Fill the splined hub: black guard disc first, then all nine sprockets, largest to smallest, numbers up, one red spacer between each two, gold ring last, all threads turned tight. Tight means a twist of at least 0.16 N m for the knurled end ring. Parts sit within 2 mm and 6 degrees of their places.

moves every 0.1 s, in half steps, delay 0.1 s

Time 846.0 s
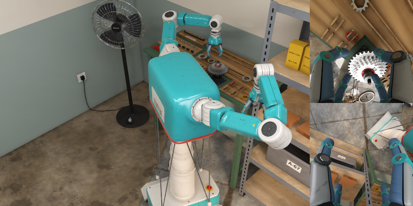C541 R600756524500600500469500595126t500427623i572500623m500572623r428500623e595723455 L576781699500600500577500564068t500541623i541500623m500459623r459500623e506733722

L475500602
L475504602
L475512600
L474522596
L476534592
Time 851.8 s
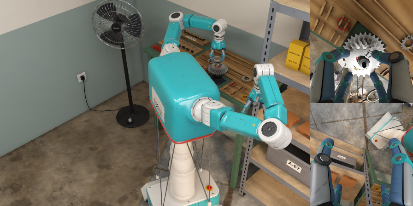C541 R600756524500600500469500595126t500427623i572500623m500572623r428500623e595723455 L581782679500600500585500553057t500535623i538500624m500465623r465500623e522736721

L503512484
L499518492
L498512498
hold
hold
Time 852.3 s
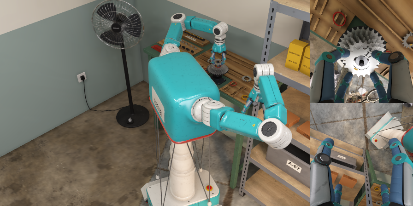C541 R600756524500600500470500595126t500427623i572500623m500572623r428500623e595723455 L581785676500600500585500553057t500535623i538500624m500465623r465500623e524738721

L500498498
L500502500
L500506500
L500510500
L498510500
L498510500
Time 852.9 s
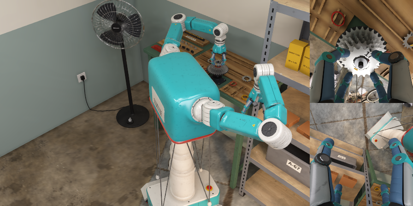C541 R600756524500600500470500595126t500427623i572500623m500572623r428500623e595723455 L581787676500600500585500553057t500535623i538500624m500465623r465500623e524739721

L498508500
L498508498
L500508498
L500510500
L500510500
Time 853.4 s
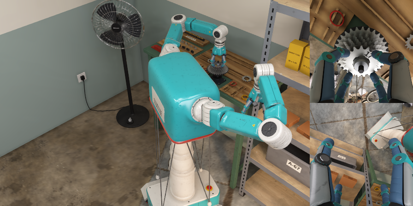C541 R600756524500600500470500595126t500427623i572500623m500572623r428500623e595723455 L581790676500600500585500553057t500535623i538500624m500465623r465500623e524740721

L498506500
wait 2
L500500500t500487497i478500494m500519494r519500495
Lt500494499i487500497m500510497r510500498
Lt500503500i499500499m500498499r498500500
Lt500507500i505500500m500493500r492500500
Lt500508500m500492500r491500500
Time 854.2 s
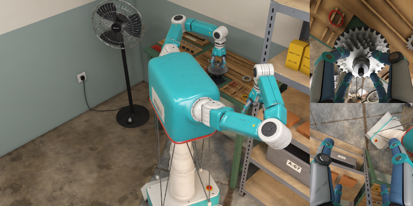C541 R600756524500600500469500595126t500427623i572500623m500572623r428500623e595723455 L581791676500600500585500553057t500535623i538500623m500465623r465500623e524741721

Lt500507500i506500500r491500500
L498498498t500503500i505500500m500497500r497500500
Li502500500
L498488500t500492500i492500500m500508500r508500500
L500470500t500488500i488500500m500512500r512500500
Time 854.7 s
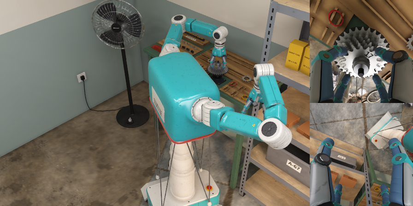C541 R600756524500600500470500595126t500427623i572500623m500572623r428500623e595723455 L581791676500600500585500553072t500543623i544500623m500457623r457500623e524741721

L509456491500498498500t500489500i488500500
L532452474500496498500t500497499i494500499m500506499r506500499
L555462456500494500500t500498500i498500500m500502500r502500500
L574480443500494502500t500497499i495500499m500505499r504500499
L580498439500492500500t500491498i488500497m500512497r511500497
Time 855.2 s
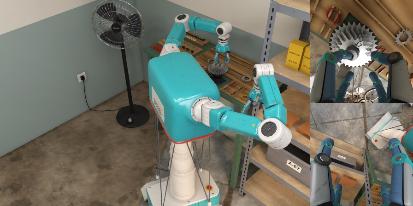C541 R600756524500600500470500595126t500427623i572500623m500572623r428500623e595723455 L588782671500600500583500555051t500533623i532500623m500468623r468500623e533739718

L578512439500492498500t500499500i498500500m500502500r502500500
L563534450500492500500i502500501m500497501r498500501
L540568469500492500500t500504502r495500502
L519592487500494498500
L506598496500494498500e506544496
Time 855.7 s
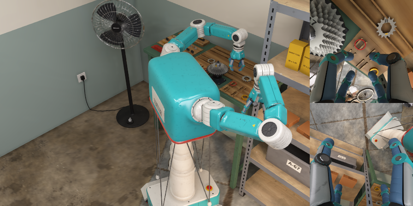C541 R600756524500600500469500595126t500427623i572500623m500572623r428500623e595723455 L606793657499600500579501561047t500531623i530500623m500470623r470500623e554748707

L500584498
L498560498500496500500
L498536500
L498516500
hold
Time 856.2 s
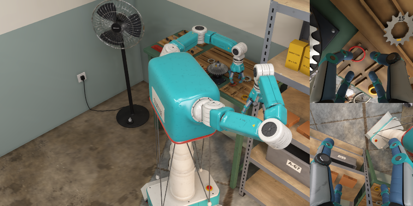C541 R600756524500600500470500595126t500427623i572500623m500572623r428500623e595723455 L607810657499600500577501564048t500531623i531500623m500469623r469500623e554755707

hold
hold
L496504504
L492514507
L488522507
L488522507
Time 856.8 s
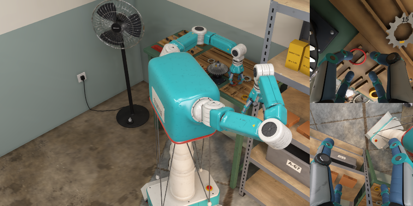C541 R600756524500600500469500595126t500427623i572500623m500572623r428500623e595723455 L606812658500600500577500564048t500531623i531500623m500469623r469500623e553755707

L490520505
L492514505
L494506502
hold
L498498500502500498500
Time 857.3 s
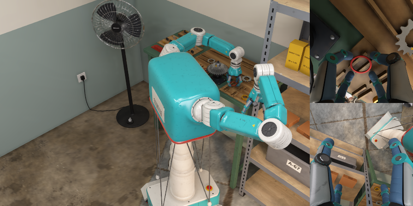C541 R600756524500600500469500595126t500427623i572500623m500572623r428500623e595723455 L604817659500600500577500564048t500531623i531500623m500469623r469500623e551758708

Lt500491500i491500500m500509500r508500500
L498498500500500500500t500497499i497500499m500503499r503500499
Lt500495498i494500498m500506498r506500498
Lt500496498i495500498m500506498r505500498
Lt500496499m500505499r505500499
